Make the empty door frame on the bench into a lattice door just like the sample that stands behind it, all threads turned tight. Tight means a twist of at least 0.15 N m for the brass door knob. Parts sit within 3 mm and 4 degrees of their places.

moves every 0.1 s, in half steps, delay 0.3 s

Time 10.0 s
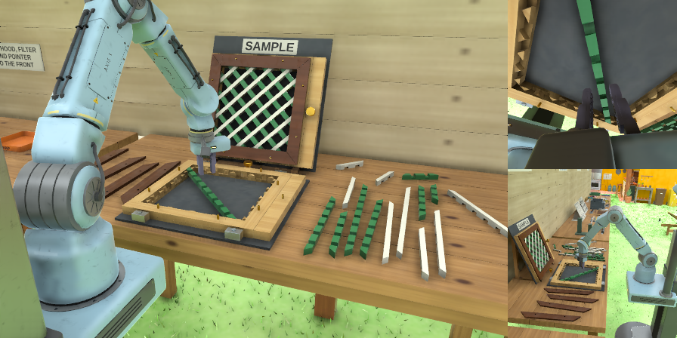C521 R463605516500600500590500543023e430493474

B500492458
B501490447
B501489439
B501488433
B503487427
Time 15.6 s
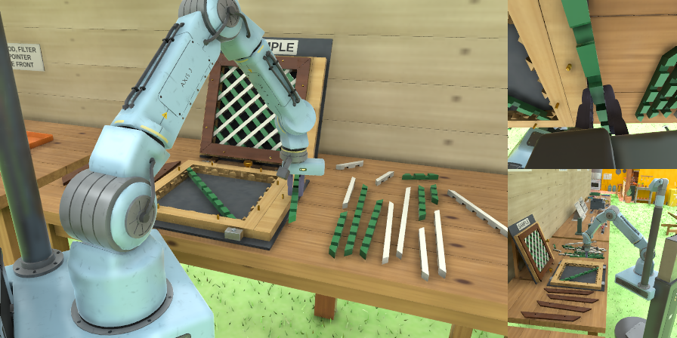C521 R522610497500600500600500490015e478501462

R409500571500462500500
R412500570500462500500
R417502566500466500500
R428506557500472500500
R454516535501482502500e476518519
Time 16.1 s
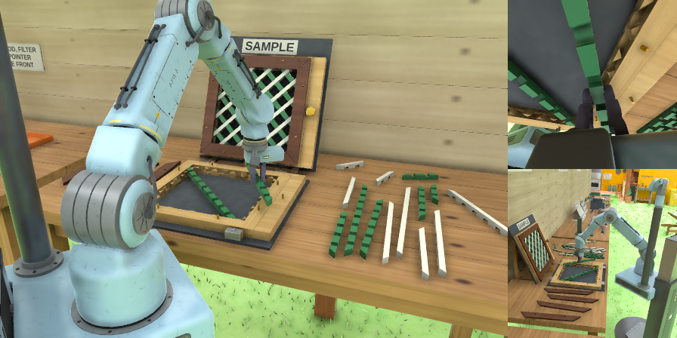C521 R497610516500600500597500525015e465502468

R480522515503490501500e489516515
R495516504e499510509
R498506501500500500500e502504504
R500502500
hold
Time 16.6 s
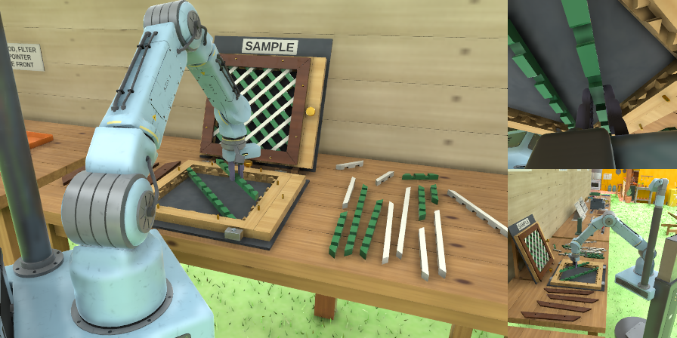C521 R484614527500600500590500543015e458506474

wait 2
R502508499
R502516499497500499500
R500518500
R500514500
R502510499
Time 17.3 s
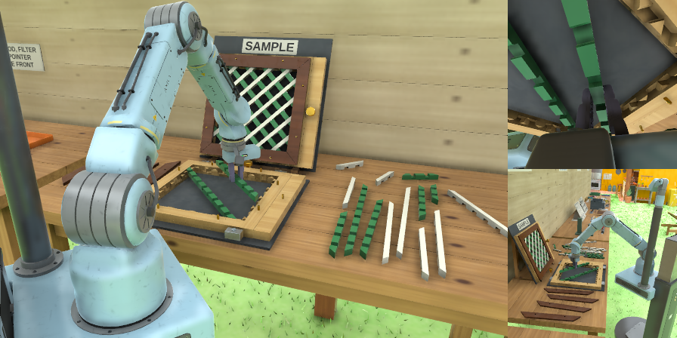C521 R485616527500600500590500543015e458508475

R503508501
R501510502
R500512500
R502514499
R502514499
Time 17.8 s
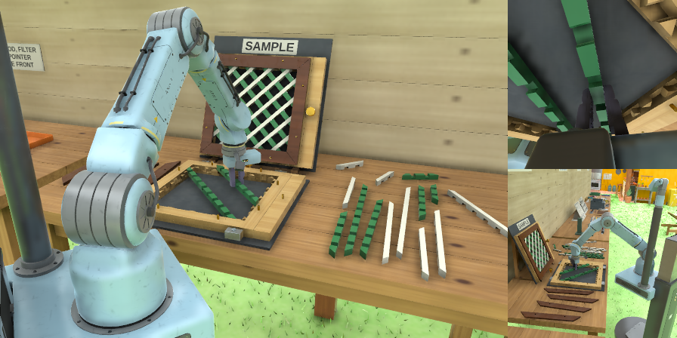C521 R485619527500600499590500543015e459510476

hold
hold
R500506500500500500510
R500506500500500500508
hold
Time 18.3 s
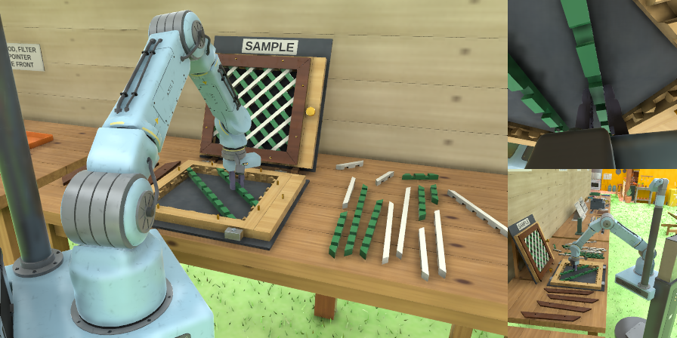C521 R485621527500600499590500543015e459511477

hold
hold
R500498500
R497492499
R497476497
R498462496
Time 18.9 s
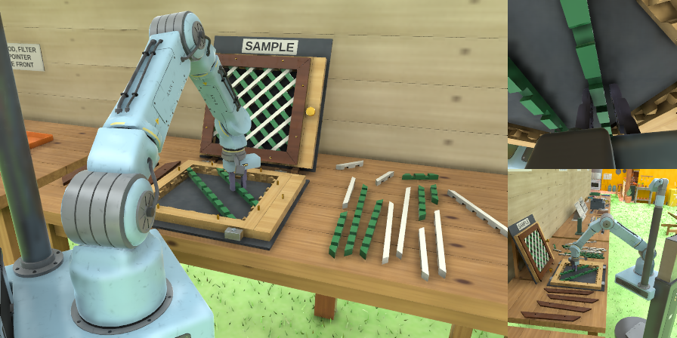C521 R485622527500600499590500543023e459511477

R512454488500504500500
R529456477500510500500
R559472451500520500500
R582492428500528500500
R596500418500532500500
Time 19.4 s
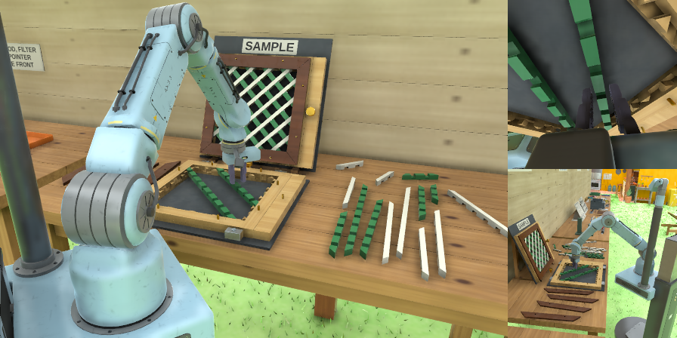C521 R486613525500600499591500541023e459505472

R595500416500534500500e547486473
R596500418500534500500e547490473
R594500419500532500500e551494472
R596500418500532500500
R595500416500532500500
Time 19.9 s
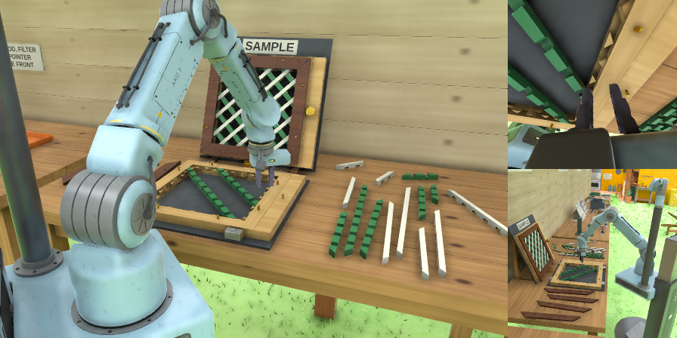C521 R506611507500600500598500518023e469500465

R596500418500532500500
R592500420500532500500
R589504423500532500500
R576512433500526500500
R549522457500516500500
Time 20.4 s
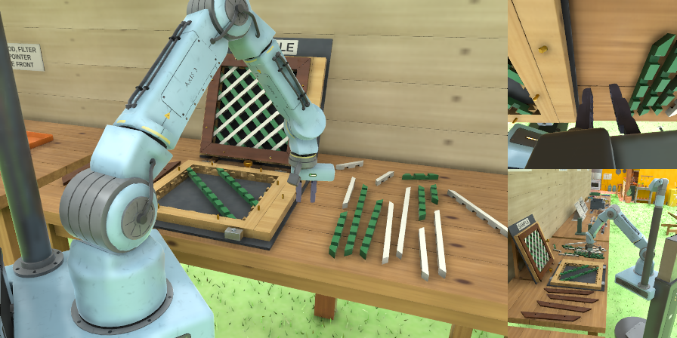C521 R532611485500600500599500487023e484499457

R524528479499508498500e520520507
R507522495
R502510499
R500502500
hold
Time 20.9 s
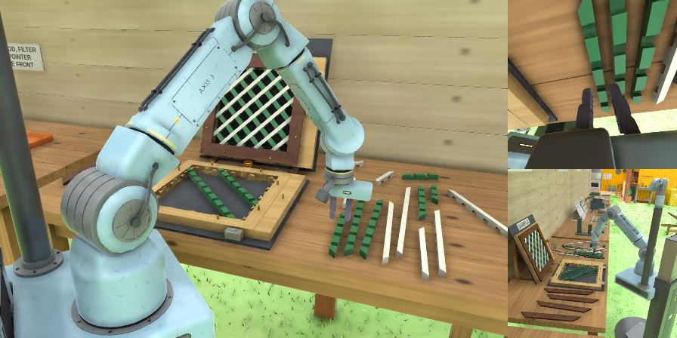C521 R548615470500600500595500468023e496504452

hold
hold
R498516501
R496530502501500502500
R498536501
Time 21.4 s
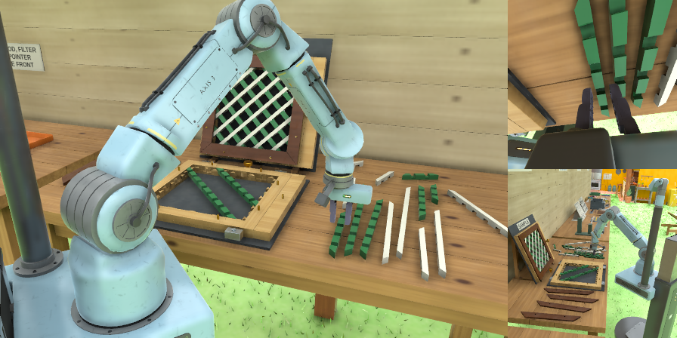C521 R548617470500600500595500468023e497504453

R500530500
R502520499
R504512498500500500477
hold
hold
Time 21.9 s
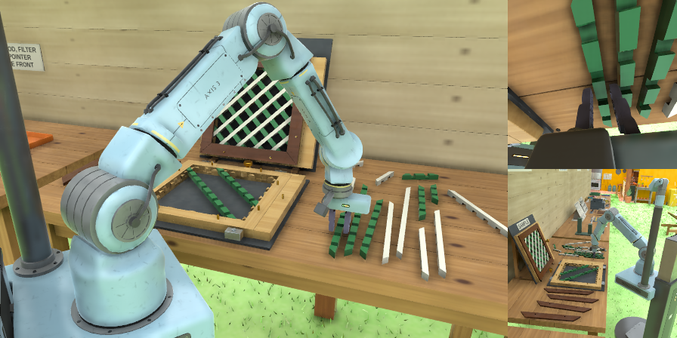C521 R548624470500600500595500468023e500509455

R500500500
hold
hold
R500494500
R496464502
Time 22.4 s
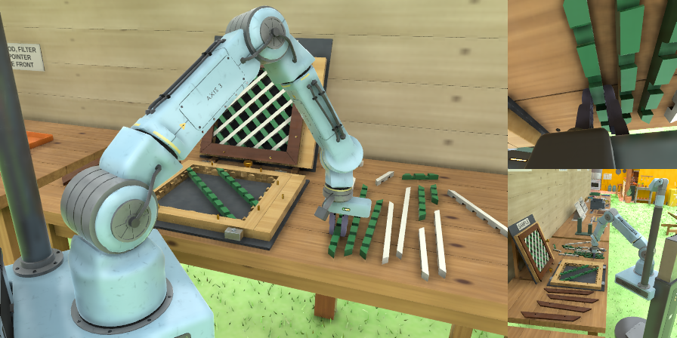C521 R548625470500600500595500468015e501509455

R484434504500496500500
R447430518500488500500
R410448534500480500500
R387472541500476500500e420458510
R379490543500476500500
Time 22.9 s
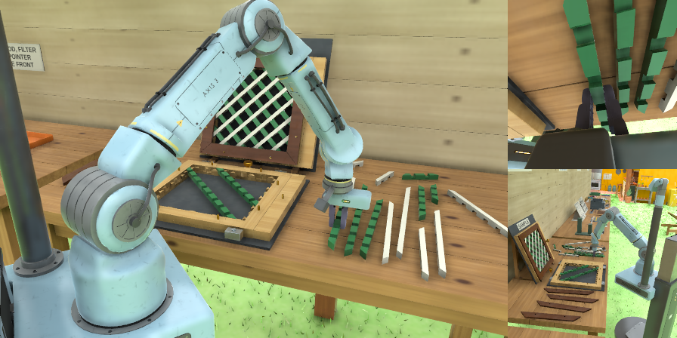C521 R546616471500600500595500470015e494501452

R379498543500474500500
R381500542500474500500
R378500541500474500500
R376500542498474501500
R379500543498474501500
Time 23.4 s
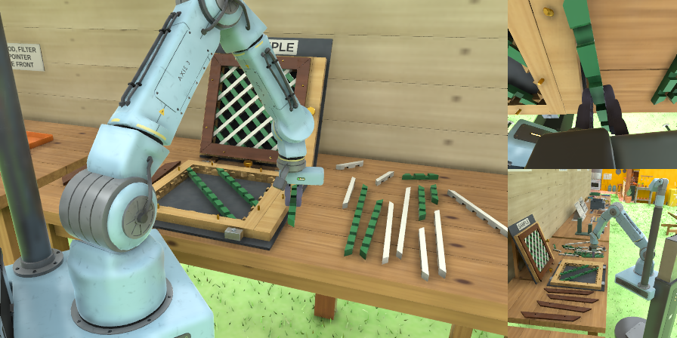C521 R518610481500600500599500489015e477494455

R379500543500474500500
R381500542501476502500
R379500543501474502500
R377500544500474500500e422504511
R378500541500474500500e421506510
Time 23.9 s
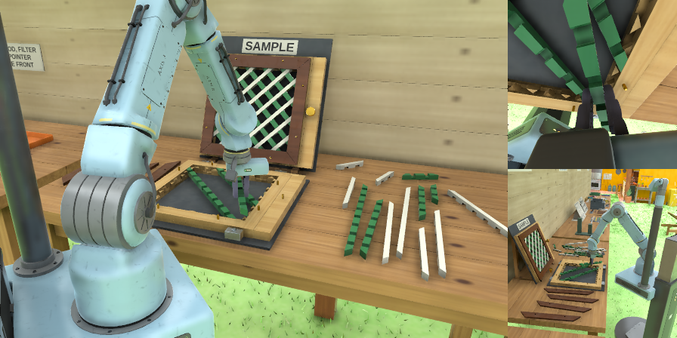C521 R482610493500600500599500516015e455490458

R386500538500476500500
R402504535501480502500
R432514525501486502500
R466522512500492500500
R488518503
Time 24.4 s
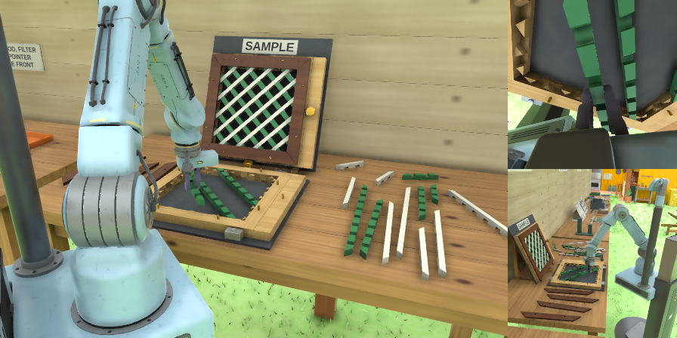C521 R453610504500600500593500537015e439492460

R498508501
R502502499
hold
hold
R500500500
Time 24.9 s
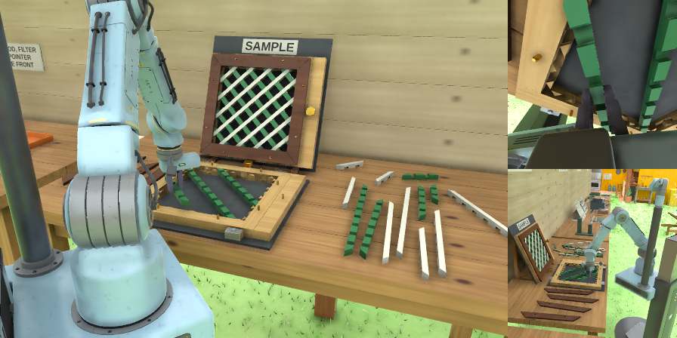C521 R444614507500600500590500543015e434495463

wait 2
R503508501
R503514501
R501516502501500502500
R500512500
R500510500
R497508499
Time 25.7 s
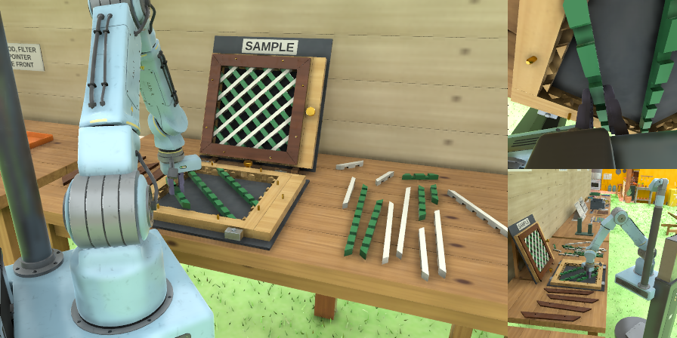C521 R444617507500600500590500543015e435496465

R497510499
R500512500
R502514499
R500514500
hold
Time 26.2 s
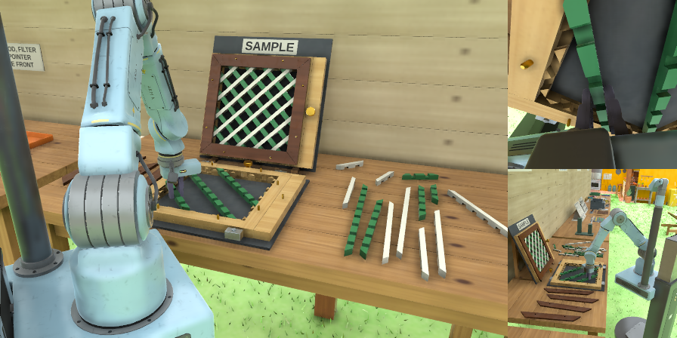C521 R444619507499600500590501543015e435497466

hold
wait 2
R500500500500500500510
R500500500500500500508
hold
hold
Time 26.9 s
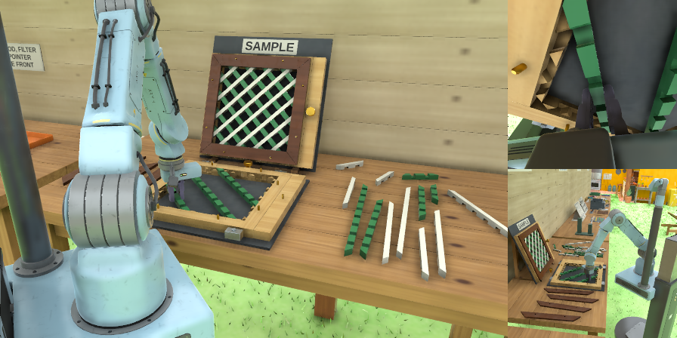C521 R444621507499600500590501543015e435499468

hold
R497498499
R495488498
R497470497
R508458499500502500500
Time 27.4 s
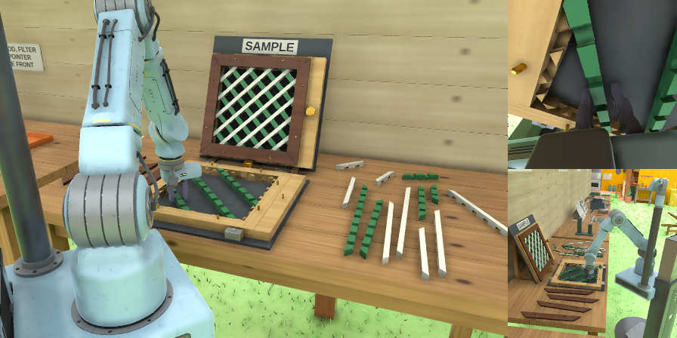C521 R444621507499600500590501543023e435499468

R525456498500504500500
R556464494500510500500
R591482489498516501500e543490493
R616496487498522501500e557500502
R623502487500522500500
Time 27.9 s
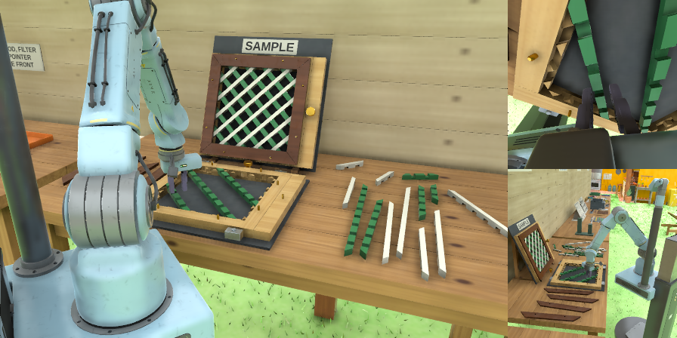C521 R447612507499600501591500541023e438493462

R624500484499522498500
R623500487499522498500
R623500487500524500500
R622500485500524500500
R623500487500522500500
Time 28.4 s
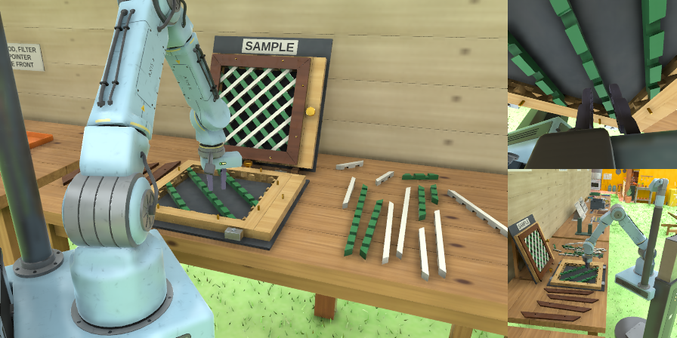C521 R478611503500600500597501523023e455494462

R623502487500522500500
R622500485502522499500e561526505
R622500485501524497500e558528504
R621500488499524498500e564532501
R622500485500522500500e565538500
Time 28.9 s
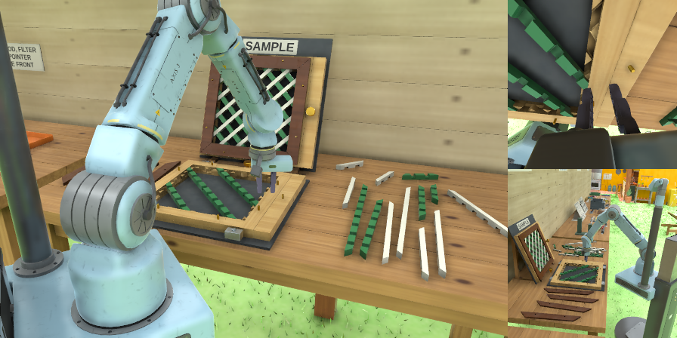C521 R511611499499600500600501501023e473499463

R622500485500522500500e567542500
R622502485500522500500e569548499
R615504488500522500500
R606508488499520498500
R580516490501514497500
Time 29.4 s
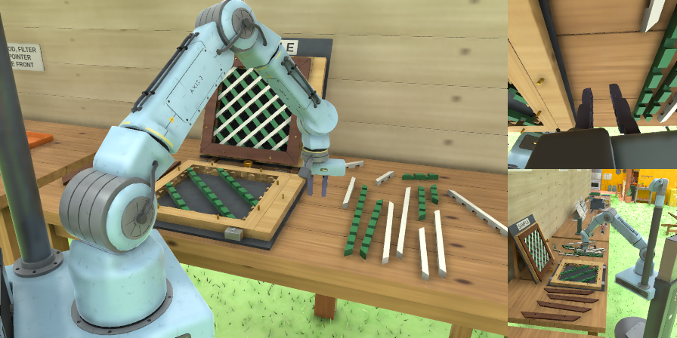C521 R544611495499600500598501480023e491510463

R545528494502508499500
R517528499
R504516500
R500506500
hold
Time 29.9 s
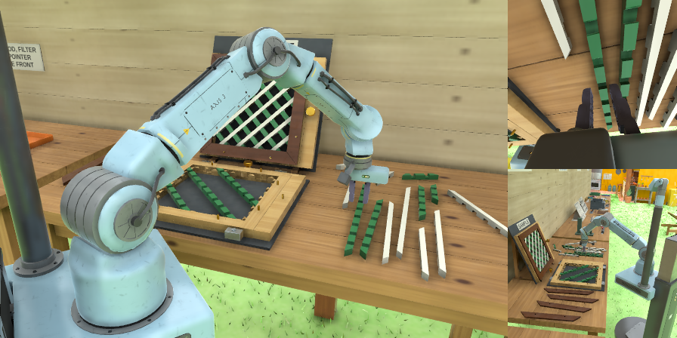C521 R565616492500600500594501467023e503521462

hold
hold
R498514501
R498530501
R498536501
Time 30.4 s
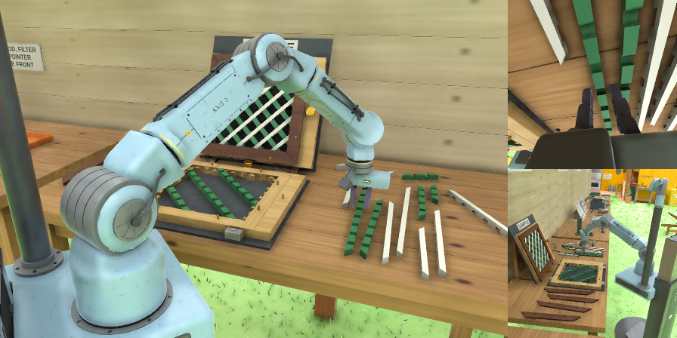C521 R565617492500600500594500467023e503522462

R500530500500502500500
R502520499
R506512499500500500477
hold
hold
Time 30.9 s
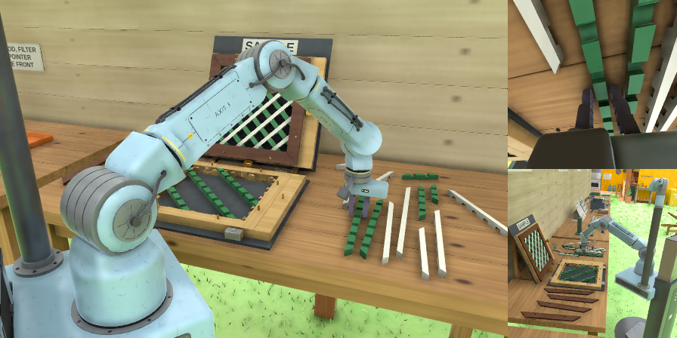C521 R565624492500600500594500466023e505525464

hold
hold
R500500500
R500494500
R496464502
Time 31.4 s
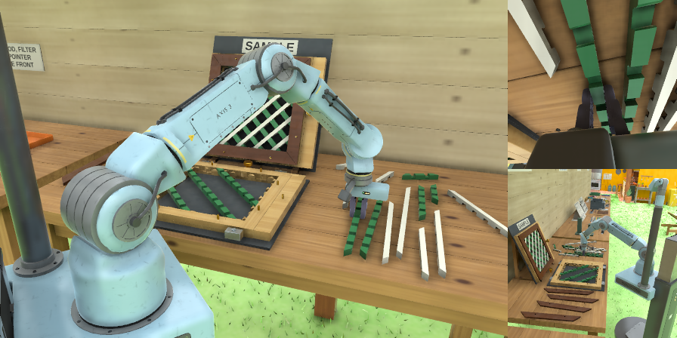C521 R566625492500600500594500467015e506527464

R484434504500496500500
R448430516500486500500
R410448529500478500500
R388470539500472500500e423446513
R379488538498470501500
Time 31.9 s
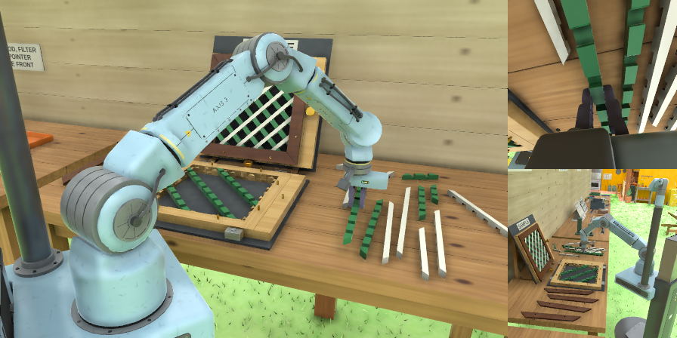C521 R563616493500600500595500469015e503521462

R378500539498470501500
R378500539500470500500
R378500539500470500500
R378500539500470500500
R379500538500470500500
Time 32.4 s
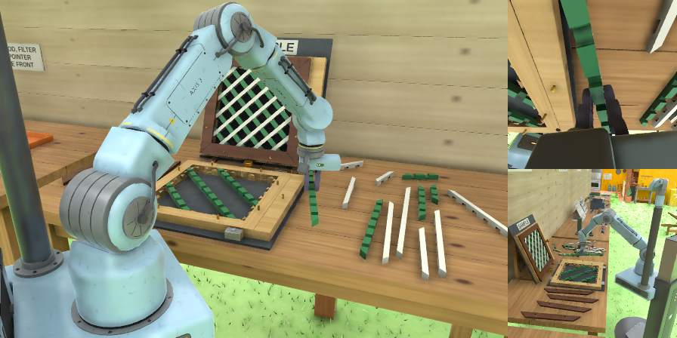C521 R529610504500600500600500498015e481506465

R380498540500470500500
R380500540500472500500
R381500537500472500500e434494513
R389500534500472500500e436498512
R400504532499476503500
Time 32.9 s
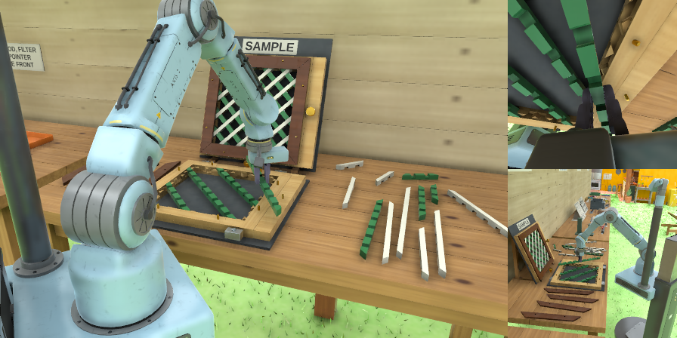C521 R500610514500600500597500523015e467502467

R433514522499484503500
R468522511500492500500
R489518505
R496510502
hold
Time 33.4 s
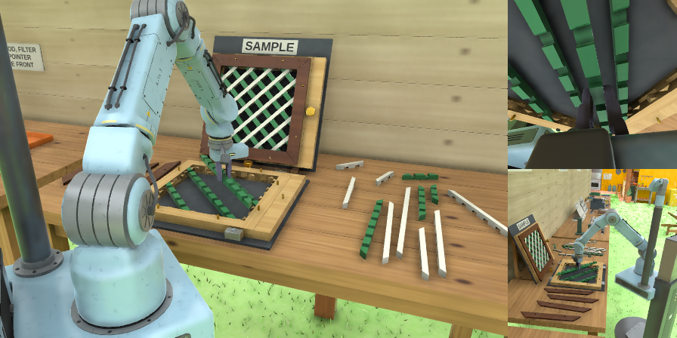C521 R475613522500600500590500543015e452503471

hold
hold
R499508498
R498514496
R499516498
R500512500
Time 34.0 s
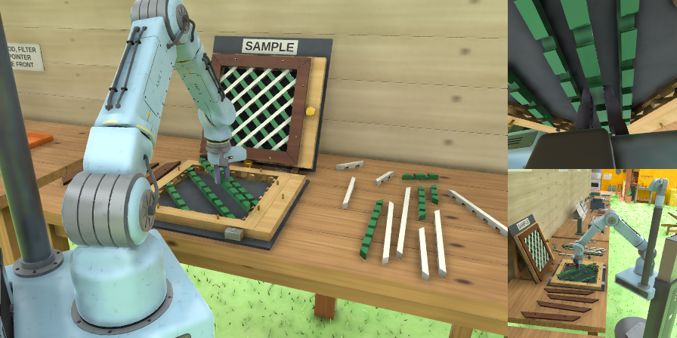C521 R474615522500600500590500543015e452504472

R501510502
R501510502
R500510500
R500512500
R500512500
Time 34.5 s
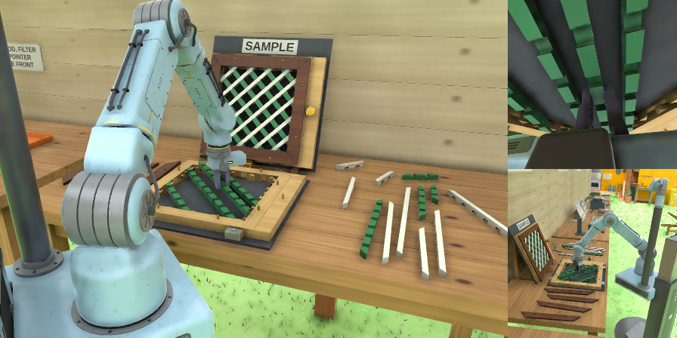C521 R474618522500600500590500543015e452505473

R500512500
R500508500
hold
hold
R502504499501500502510
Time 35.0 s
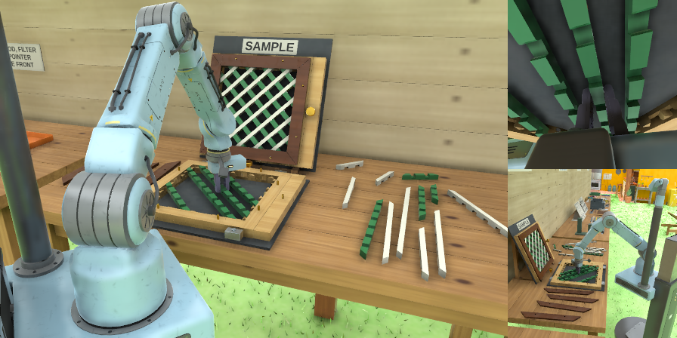C521 R474621522500600500590500543015e453507475

R502504499501500502508
R502504499500500500500
hold
R500500500
R497498499
R495486498
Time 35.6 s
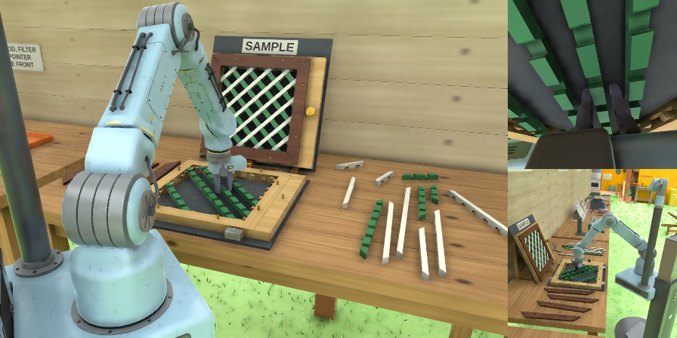C521 R474622522499600500590501543023e454507475

R497470497
R507456497500502500500
R520454491500504500500
R546464480500510500500
R581482466500520500500
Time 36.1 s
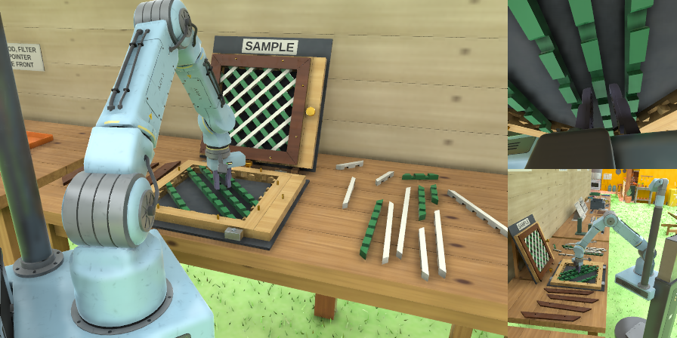C521 R474617522500600500590500543023e453505473

R606496457500526500500e549496488
R612502452500528500500
R608500452500528500500
R611500450500528500500
R610500453500526500500
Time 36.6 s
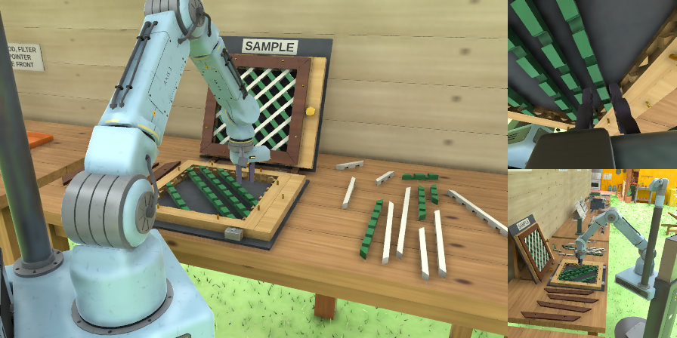C521 R493611513500600500596500528023e460500468

R609500454500526500500
R610500453500528500500
R609500454500528500500e554520490
R610500453499528498500
R609500454499526498500
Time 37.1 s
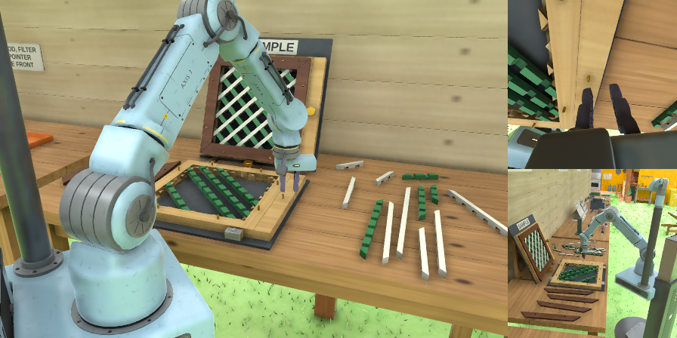C521 R526611499499600501600501499023e481502462

R611502450500526500500
R610502453500528500500
R605504455500526500500
R596508459500524500500
R571518468500518500500
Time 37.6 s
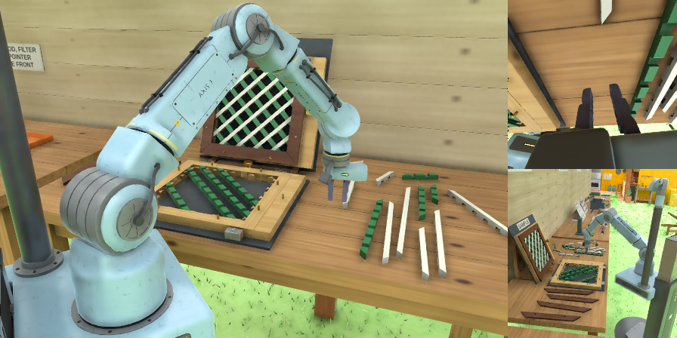C521 R555611486500600500596500474023e497510459

R536528483
R511526495499502498500
R504516498
hold
hold
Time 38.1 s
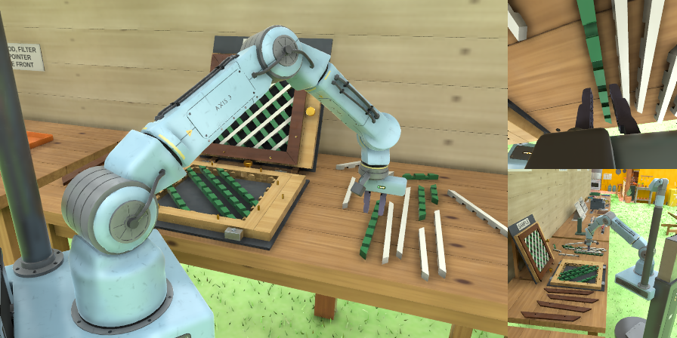C521 R571616479499600500592501462023e507518456

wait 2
R500514500
R500528500502502499500
R500534500
R500530500
R503520501
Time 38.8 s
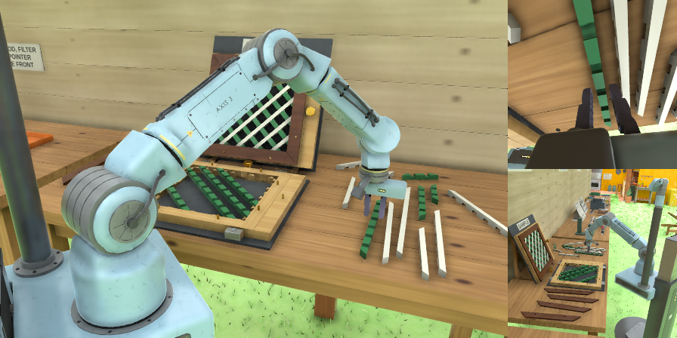C521 R571619479500600500592500461023e509521457

R504512498500500500477e501512508
Re501508506
hold
hold
R500500500
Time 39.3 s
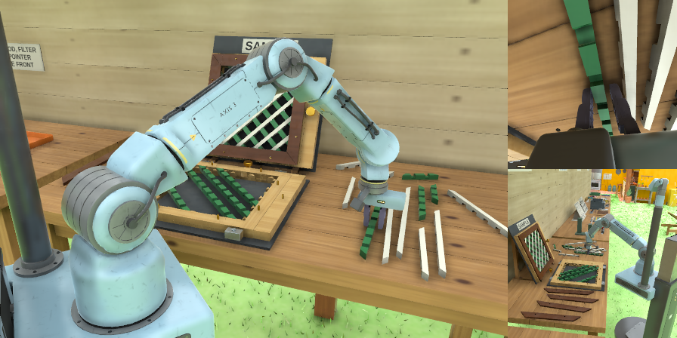C521 R572624479500600500592500461023e510524458

hold
R500494500
R496464502500498500500
R484434504500496500500
R449432513500490500500
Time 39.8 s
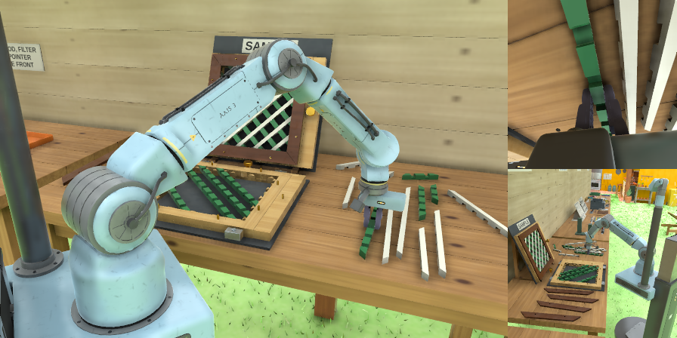C521 R571625479500600500592500461015e510524458

R411450525498482501500
R386472533498476501500
R380488534500474500500
R380498534501474502500
R380500534500476500500e430466515
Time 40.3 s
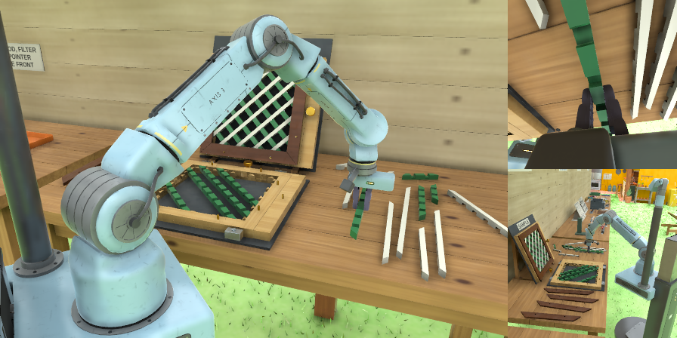C521 R558611483501600500595500470015e496508457

R380500534500476500500e428470515
R378500535500474500500
R380500534498474501500
R380500536498476501500
R380500536501476502500
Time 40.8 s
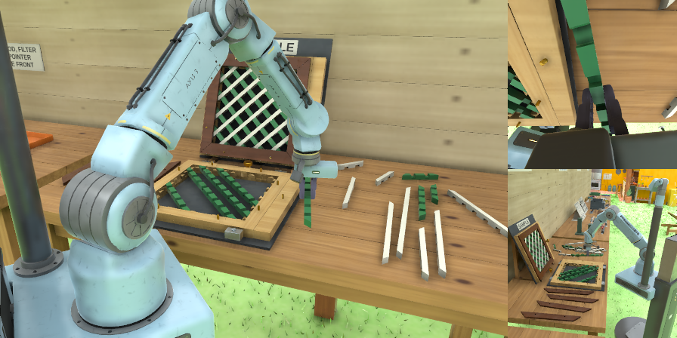C521 R528610491501600501600500491015e481500460

R380500534501474502500
R377498533500474500500
R375500534500476500500
R380500534500476500500e426498510
R381500533500476500500
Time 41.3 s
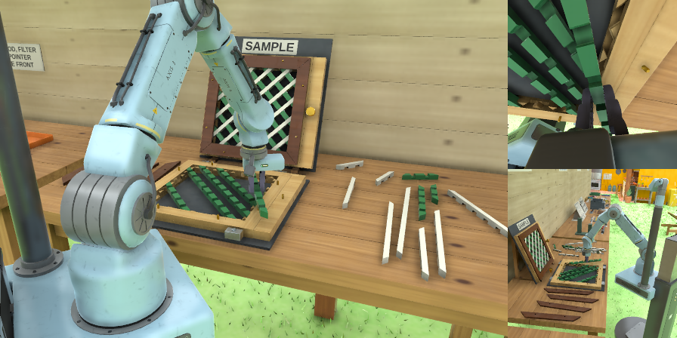C521 R496610501500600500599500515015e464495462

R386500533500476500500
R401504529500480500500
R434516519500486500500
R467522510
R488518503501498502500
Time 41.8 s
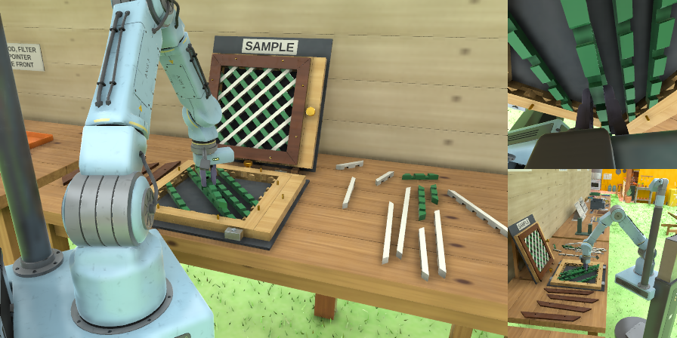C521 R461610511500600500592500539015e442495464

R498508501
hold
R500502500
hold
hold
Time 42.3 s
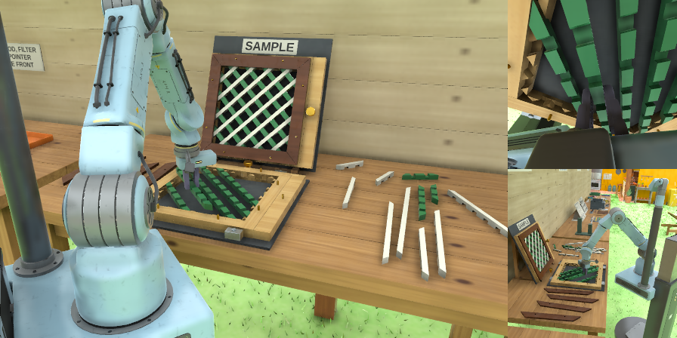C521 R454614513500600500590500543015e440497467

hold
R502506499
R502510499502498499500
R500512500
R499512498
R499512498
